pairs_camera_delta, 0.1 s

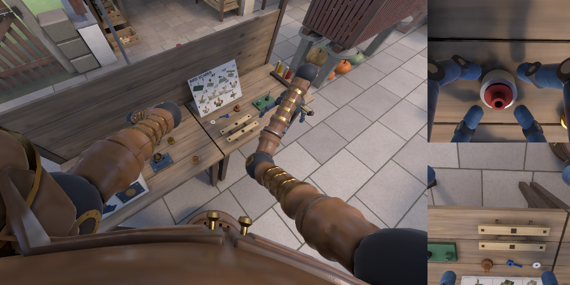R 372 -136 909, 0 49 87, -99 -13 8, 195, tips 0 -110 179, 109 0 179, 0 109 179, -109 0 179. L -450 1 1177, 0 49 87, 17 -86 48, 70, tips 0 44 179, 44 1 179, 0 -45 179, -44 0 178. Base. Camera 1057, 0 -49 -87

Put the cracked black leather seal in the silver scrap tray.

R: position x=+0 y=+0 z=+0 thumb thumb_x=+0 thumb_y=+0 thumb_z=+0 middle middle_x=+0 middle_y=+0 middle_z=+0 | L: position x=+0 y=+0 z=-2 thumb thumb_x=+0 thumb_y=+0 thumb_z=+0 index index_x=+0 index_y=+0 index_z=+0 middle middle_x=+0 middle_y=+0 middle_z=+0 ring ring_x=+0 ring_y=+0 ring_z=+0 | base forward=+0 left=+0 turn_left=+0.0
